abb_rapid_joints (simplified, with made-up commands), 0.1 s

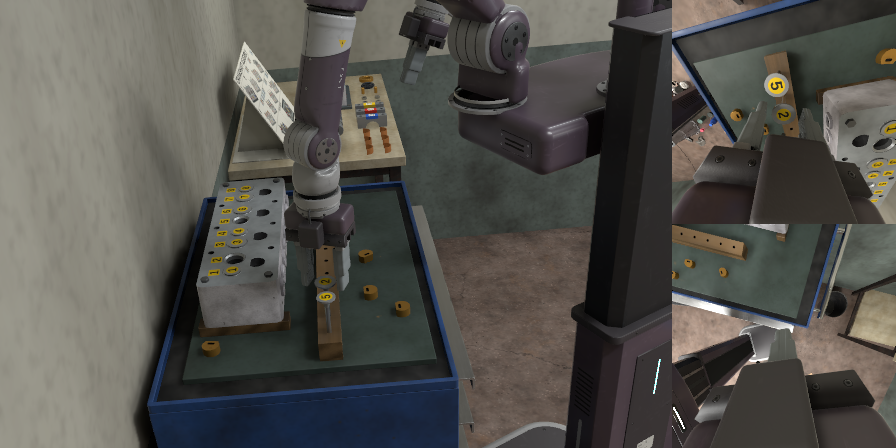R joints -43 18 23 100 38 27 -77, 343 160 272, 2 40 -92, 100 -4 0, 0. L joints 98 37 23 104 0 16 32, 7 548 119, 0 1 -100, 76 65 0, 47. Torso joints 954. Base. Camera -854 950 736, 78 -39 -48, -48 -87 -8
T_ROB_R: MoveAbsJ [-42.8,18.5,22.6,99.5,37.6,27.3,-76.7], v10, fine, tool0;
T_ROB_R: g_MoveTo 0.0;
T_ROB_L: MoveAbsJ [98.5,36.8,23.2,103.7,0.0,15.8,32.4], v10, fine, tool0;
T_ROB_L: g_MoveTo 47.3;
Set_torso [954.1];
Set_base [0.0,0.0,0.0];

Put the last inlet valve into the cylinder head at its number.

T_ROB_L: MoveAbsJ [98.5,36.9,23.2,103.6,-0.1,15.9,32.5], v10, fine, tool0;
T_ROB_L: g_MoveTo 7.3;
